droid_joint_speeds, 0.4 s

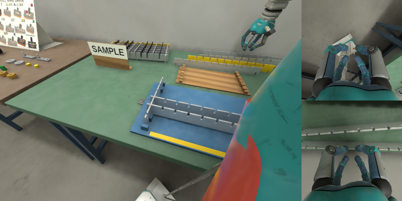R joints 8 101 -59 57 -51 46 147, 212 -843 79, 9 -19 -98, 96 -25 13, 26, tips 0 -20 123, 20 0 123, 0 20 123, -20 0 123. L joints 86 87 -95 119 -84 69 61, 380 373 165, 0 0 -100, 97 24 0, 27, tips 0 20 123, 20 0 123, 0 -20 123, -20 0 123. Torso joints 532. Base. Head -44 44. Camera 135 -57 270, 52 -50 -69, -70 -72 0

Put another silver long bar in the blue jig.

[-0.01, -0.02, 0.00, -0.05, 0.03, 0.00, -0.04, 0.79, 0.000, 0.000, 0.000, 0.000, 0.000, 0.000, 0.000, 0.000, 0.000, 0.000, 0.000, 0.000, 0.00, 0.00, 0.00, 0.00, 0.00, 0.00, 0.00, 0.78, 0.000, 0.000, 0.000, 0.000, 0.000, 0.000, 0.000, 0.000, 0.000, 0.000, 0.000, 0.000, 0.000, 0.000, 0.000, 0.000, 0.00, 0.00]
